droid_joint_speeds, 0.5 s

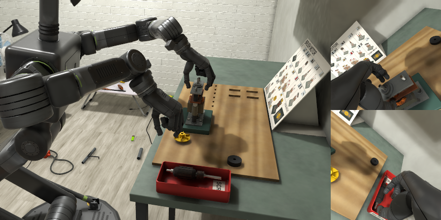R joints 141 66 -120 128 -107 76 -106, 458 -280 134, 0 -1 -100, 98 -20 0, 17, tips 15 24 125, 15 70 125, 6 43 74, -10 40 66, -21 39 59. L joints 108 21 -81 95 64 -85 64, 563 7 166, 4 1 -100, -99 17 -3, 50, tips 15 -14 124, 24 -79 125, 7 -79 126, -10 -40 65, -21 -39 58. Torso joints 191. Base. Camera 452 -1085 601, 0 90 -44, 100 1 2

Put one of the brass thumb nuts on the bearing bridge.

[0.01, 0.00, 0.00, 0.00, 0.01, 0.01, 0.00, 0.82, 0.000, 0.000, 0.000, 0.000, 0.000, 0.000, 0.000, 0.000, 0.000, 0.000, 0.000, 0.000, 0.000, 0.000, 0.000, 0.16, 0.07, 0.12, -0.08, 0.19, -0.11, -0.18, 0.58, 0.000, -0.011, 0.000, 0.000, 0.010, 0.000, 0.000, 0.011, 0.000, 0.000, 0.000, 0.000, -0.001, 0.000, 0.004, -0.002, 0.000, 0.000, 0.000]
